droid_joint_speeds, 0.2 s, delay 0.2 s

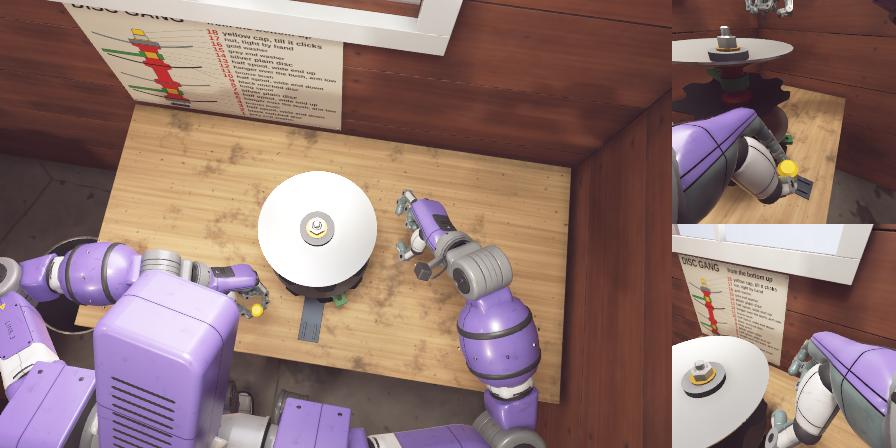R joints 67 75 -16 112 97 -70 27, 482 -272 380, -6 46 -89, 98 18 3, 31, tips 16 15 107, 16 79 107, 6 44 75, -10 40 66. L joints 84 51 -75 135 72 -48 41, 312 -21 221, -43 -37 -82, -66 75 0, 8, tips 15 -31 124, 15 -63 125, 7 -45 63, -10 -42 56. Torso joints 392. Base. Camera 219 -202 1349, 25 4 -97, 17 -99 0

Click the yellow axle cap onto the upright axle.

[-0.01, 0.00, 0.00, 0.00, 0.00, 0.01, 0.00, 0.68, 0.000, 0.000, 0.000, 0.000, 0.000, 0.000, 0.000, 0.000, 0.000, 0.000, 0.000, 0.000, 0.59, -0.10, 0.32, 0.25, 0.10, -0.43, 1.01, 1.00, 0.000, 0.000, 0.000, 0.000, 0.000, 0.000, 0.000, 0.000, 0.000, 0.000, 0.000, 0.000, 0.002, 0.000, 0.000, 0.00]
